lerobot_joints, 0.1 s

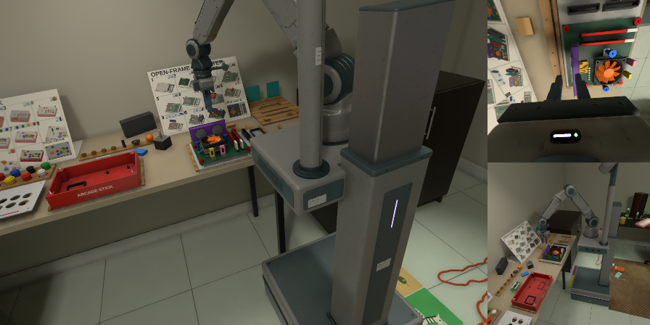R joints -27 32 5 106 -2 42 -55, 484 282 154, 0 1 -100, -100 2 0, 25. Torso joints 538. Base. Camera -582 492 544, 81 -25 -52, -35 -93 -11
{"j1.pos": -27.5, "j2.pos": 31.6, "j3.pos": 5.1, "j4.pos": 105.9, "j5.pos": -2.4, "j6.pos": 41.7, "j7.pos": -55.0, "grip.pos": 23, "t1.pos": 537.8, "forward.pos": 0.0, "left.pos": 0.0, "turn_left.pos": 0.0}

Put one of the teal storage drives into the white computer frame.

{"j1.pos": -21.1, "j2.pos": 31.0, "j3.pos": 5.3, "j4.pos": 105.3, "j5.pos": -2.3, "j6.pos": 43.1, "j7.pos": -61.3, "grip.pos": 23, "t1.pos": 537.8, "forward.pos": 0.0, "left.pos": 0.0, "turn_left.pos": 0.0}
